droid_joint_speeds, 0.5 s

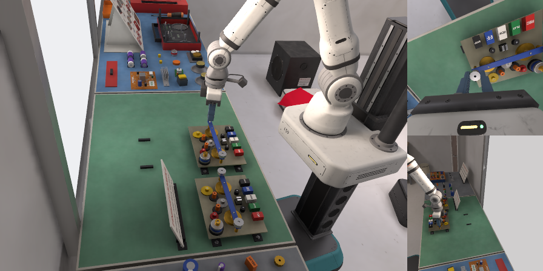R joints 22 21 129 0 30 3, 425 -151 84, -1 0 -100, 42 91 0, 23. Torso joints 531. Base. Camera 852 659 730, -35 -69 -63, -92 37 10

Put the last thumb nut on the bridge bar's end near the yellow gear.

[0.00, 0.04, 0.01, 0.00, -0.05, 0.00, 1.00, 0.000, 0.000, 0.000, 0.000]
